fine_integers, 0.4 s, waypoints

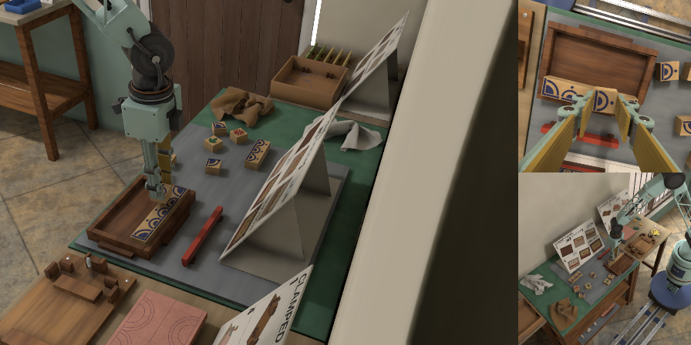R 523 -430 938, 2 -1 -100, 99 11 2, 38. Base. Camera -201 -897 1645, 75 24 -61, 35 -93 7
52329,-43018,93804,20769,23269,115,3825,0,0,0

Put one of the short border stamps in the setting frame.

43099,-40172,93721,22042,22375,-17,2755,12,6,0
